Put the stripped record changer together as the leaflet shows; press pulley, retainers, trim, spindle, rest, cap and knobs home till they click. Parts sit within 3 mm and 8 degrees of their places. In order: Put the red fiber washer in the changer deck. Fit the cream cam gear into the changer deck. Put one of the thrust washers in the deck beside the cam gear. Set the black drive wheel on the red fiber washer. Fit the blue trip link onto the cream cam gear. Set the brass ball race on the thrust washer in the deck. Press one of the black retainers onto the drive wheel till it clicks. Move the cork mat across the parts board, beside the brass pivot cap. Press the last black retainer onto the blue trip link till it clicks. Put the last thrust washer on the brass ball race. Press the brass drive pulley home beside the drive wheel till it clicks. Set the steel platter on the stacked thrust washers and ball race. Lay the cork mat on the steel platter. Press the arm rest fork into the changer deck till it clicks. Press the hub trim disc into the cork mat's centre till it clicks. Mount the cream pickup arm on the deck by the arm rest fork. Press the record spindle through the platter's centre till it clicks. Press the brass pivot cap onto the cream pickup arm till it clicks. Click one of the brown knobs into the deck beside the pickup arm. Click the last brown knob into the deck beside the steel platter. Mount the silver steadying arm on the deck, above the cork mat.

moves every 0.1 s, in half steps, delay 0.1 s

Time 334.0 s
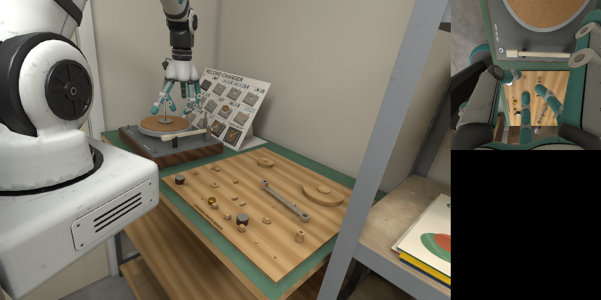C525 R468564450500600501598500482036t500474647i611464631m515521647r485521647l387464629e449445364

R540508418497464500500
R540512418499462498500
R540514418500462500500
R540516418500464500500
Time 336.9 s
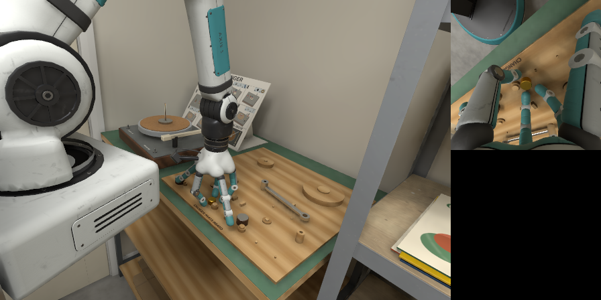C525 R495608395500600500577500564036t500474647i611464631m515521647r485521647l387464629e471451364

Rt500503500m499498500r501499500
Rt500506500m497495500r503496500
R499500498
Rt500506500m496495500r503496500
Rt500506500m496495500r503496500
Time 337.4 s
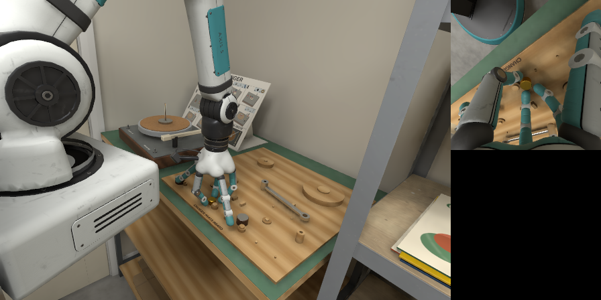C525 R495608395500600500577500564026t500480647i611464631m512517647r487517647l387464629e471452364

R500498497t500506500m496495500r503496500
Rt500506500m496495500r503496500
Rt500501499m499499499
Rt500514492i500501500m492489493r507491494l502500501
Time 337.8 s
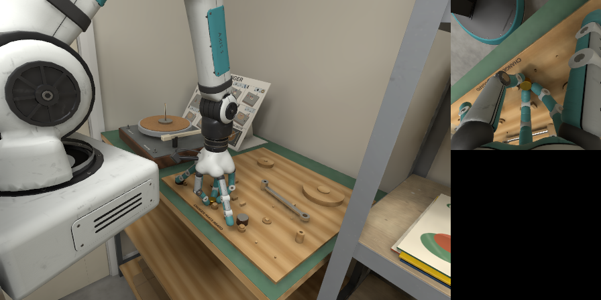C525 R495608395500600500577500564019t500483648i611464630m510514649r489515648l387464629e471451364

Rt500525483i497501502m486481485r512483487l504501504
Rt500531476i494502505m483476479r516477480l506502505
Rt500529479i494502505m484477481r515479483l506502505
Rt500523485i495501504m487481486r511484488l506502505
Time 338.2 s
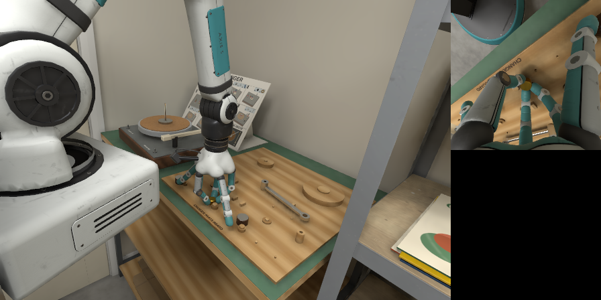C525 R495608395500600500577500564015t500485646i604466637m509513647r490513646l392465633e471452364

Rt500522485i497501502l506502505
Rl506502504
R500496497m488481486l506502504
R500490497i498501501r512485488l506502504
